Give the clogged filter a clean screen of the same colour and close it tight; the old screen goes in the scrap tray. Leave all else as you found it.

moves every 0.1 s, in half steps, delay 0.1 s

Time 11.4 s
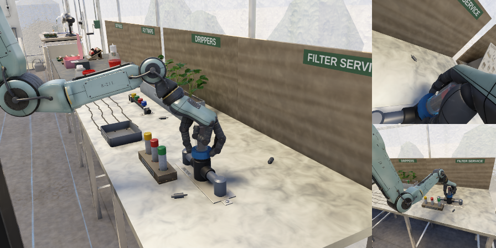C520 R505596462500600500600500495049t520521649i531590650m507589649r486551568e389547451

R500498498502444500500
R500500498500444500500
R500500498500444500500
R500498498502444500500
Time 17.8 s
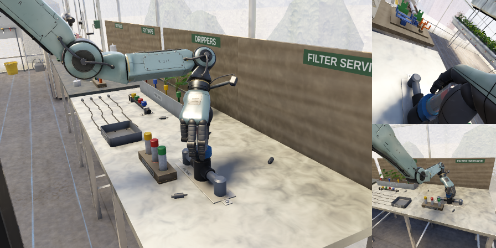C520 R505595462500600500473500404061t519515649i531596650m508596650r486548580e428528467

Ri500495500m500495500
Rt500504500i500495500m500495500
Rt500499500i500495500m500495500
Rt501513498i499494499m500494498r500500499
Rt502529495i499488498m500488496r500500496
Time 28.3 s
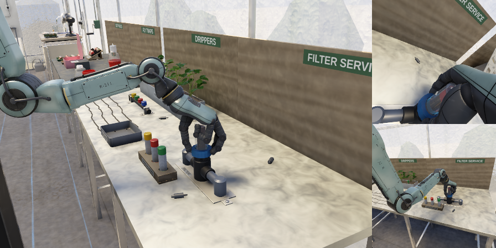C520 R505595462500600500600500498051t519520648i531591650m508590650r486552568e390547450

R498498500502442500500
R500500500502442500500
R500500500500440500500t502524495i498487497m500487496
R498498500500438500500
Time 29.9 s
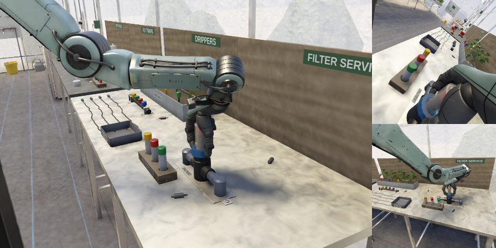C520 R505594463500600501443499582051t519521649i531590650m508590650r486552568e444516444

R498498498500470500500
hold
hold
R498498498500498500500t502521496i499489498m500489497
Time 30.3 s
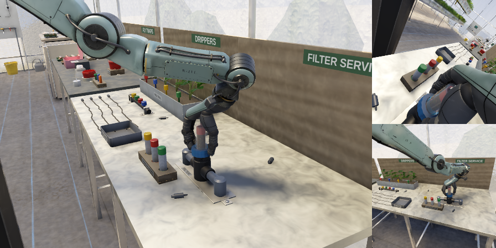C520 R505594462500600501432499573051t519520649i531590650m508590650r486552568e448512446

R498500498500496500500t501509499i500495499m500495499
Rt500499500i500501500m500501500
R500498498500504500500
R500498498500518500500i500501500m500501500
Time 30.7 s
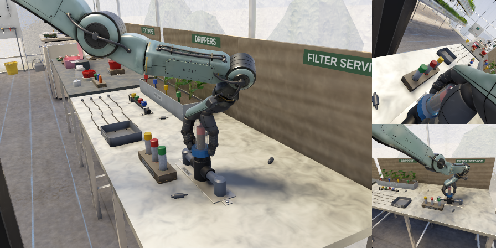C520 R505594462500600501431499573054t519518649i531592650m508592650r486552568e448511446

R500500500500532500500t501500500i500501500
R500500500500550500500t500498500i500502500m500501500
R500500500500564500500t500495500i500505500m500506500r500499502
R500502500500572500500t500496500m500505500r500497507
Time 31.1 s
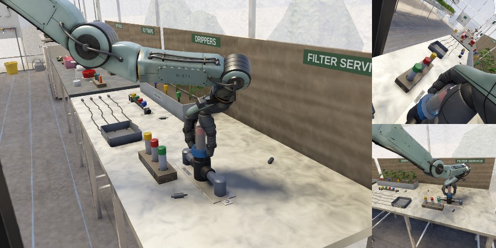C520 R505594462500600500455500589057t519517649i531594650m508593650r486552568e437522443

R498502500500576500500t501498500r500497508
R498500500502580500500t501500500r500498508
R500500500502582498500m500500499
R500500500500582498500r500500503
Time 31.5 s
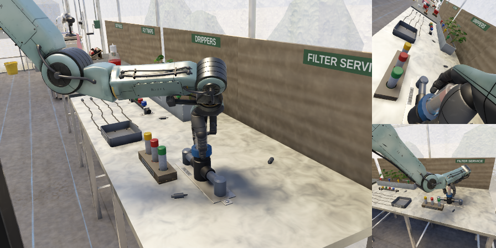C520 R505594462499600501513500599064t520514649i531597650m508598650r486548577e419536442

R500500500500582500500
R500502500500578500500r500500501
R500502500500572498500
R500500500500568498500
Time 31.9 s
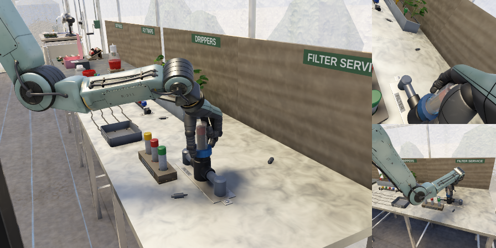C520 R505594462499600501572500570064t520515649i531597650m508598649r486548579e402544445

R500500500498564498500
R500500500498562500500
R500500502500560500500
R500502502498558498500
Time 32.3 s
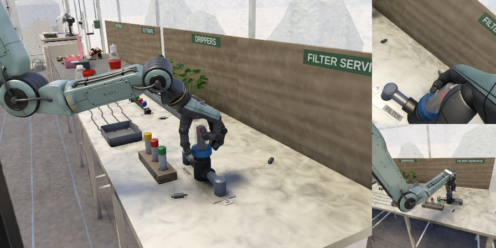C520 R505594462499600501594500533064t520515649i531597650m508598649r486548579e392546448

R500502500498556498500
R500500500500556500500
R500500502500556500500
R502500502498556500500
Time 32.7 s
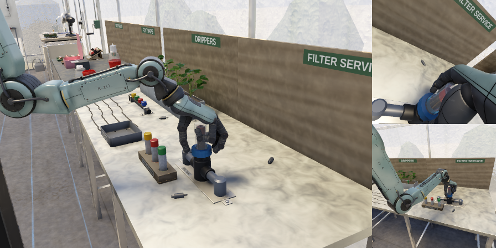C520 R504594462500600501600500490064t520515649i531597650m508598649r486548579e389547451

R502500502498558500500
R502500502500560500500
R500500500500564502500
R500500500500568502500
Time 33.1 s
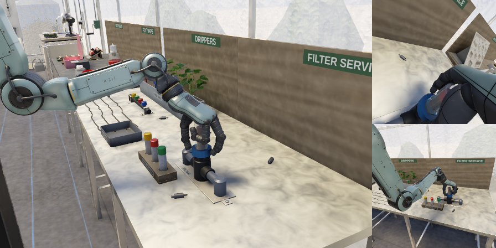C520 R505594462500600501585500447064t520515649i531597650m508598649r486548579e394546455

R500500502498570502500
R500502502498574502500
R500500500500580502500
R500500500500584502500
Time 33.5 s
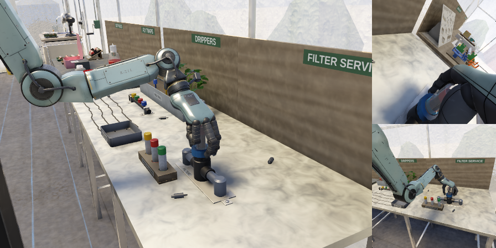C520 R505594462501600501544500410064t520515649i531597650m508598649r486548579e407541461

R502500500500582502500
R500500500500576504500
R500498500500562504500
R500498500500542502500
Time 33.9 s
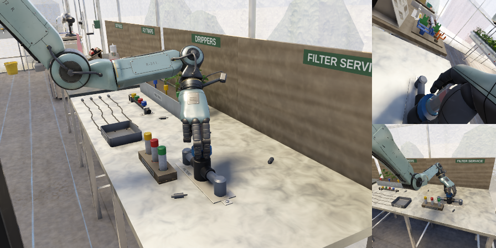C520 R505594462501600500486500401064t520515649i531597650m508598649r486548579e424531467

R498500500500520502500
hold
hold
hold
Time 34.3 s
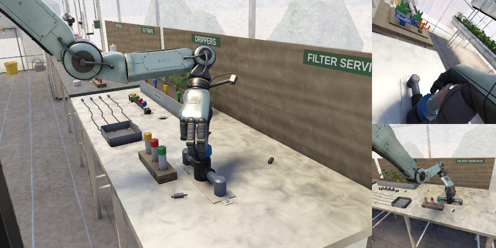C520 R505594462500600500472500404064t520515649i531597650m508598649r486548579e427528467

R502502500t500503500i500497500m500498500
Rt500505500i500495500m500494500
R502502500502500500500t500505500i500495500m500496500
Rt500504500i500495500m500496500
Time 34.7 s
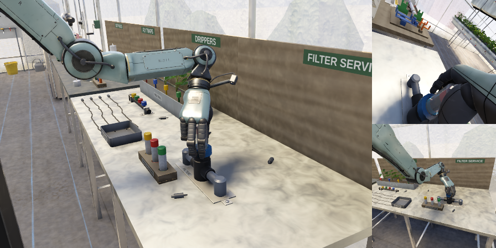C520 R505594462500600501472501404055t520518649i531593650m508593649r486548579e428528467

Rt500499500i500495500m500496500
R500500498500496500500i500499500m500496500
R500500500500480500500t500507499i499497499m500498499
R500498502500462500500t501524496i499490498m500493498r500500497
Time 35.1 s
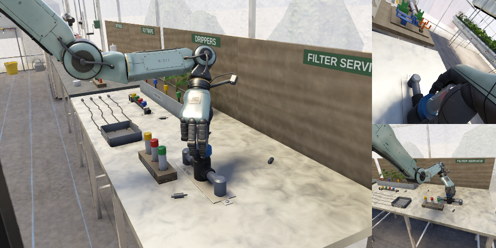C520 R505594462500600501475501403054t520517649i531591650m508590650r486548579e426530467

R498498500500440500500t503537491i498483496m500486495r500500496
R498498500500424498500t503539490i498480496m500483495
R498498498500418498500t503539489i498479495m500481494r500500497
R498498498500418498500t503537490i498479496m500482495r500500497
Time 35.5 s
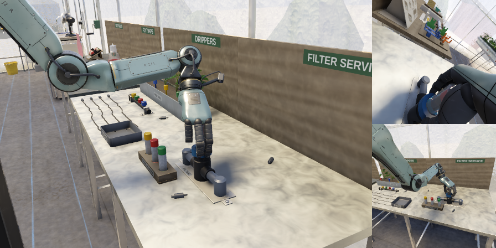C520 R505594463499600501524501403049t520522648i531590650m508591649r486548576e410539462

R500498498500420498500t502534491i498481496m500484496r500500497
R500498498500424498500t501530493i498484497m500486497r500501497
R500498498500428498500t501526494i498487497m500489497r500501497
R500498498502432498500t500522496i498489498m500490498r500501497
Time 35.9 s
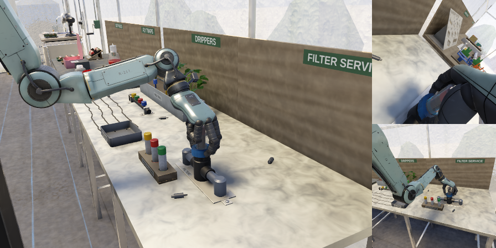C520 R505594463499600500574501433050t520521649i531590650m508590650r486549571e396545456

R500498498502434498500t500519497i498490499m500491498r500501497
R500498498502438498500t500518497m500492498r500501498
R500498498502442498500t500518497r500502498
R500498498502444498500i499490498
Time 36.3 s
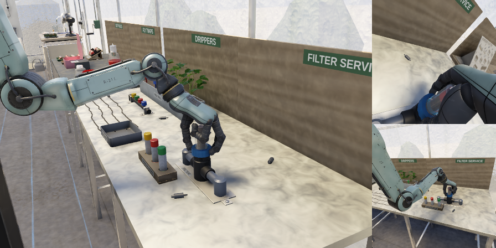C520 R505594463499600500597501476051t520521649i531590650m508590650r486551568e390547451

R500498498502444498500
R500498498502442500500
R500498498502442500500t500520497i499489498m500491498
R500498498502442500500t500521496i498488498m500490497
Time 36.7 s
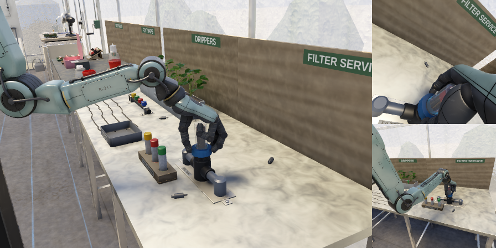C520 R505594463500600500597500525050t520521649i531590650m508591650r486552567e392546449

R500498498502442500500t500522496
R502498498502438500500t500521496
R502498498502436500500
R502498498502432500500
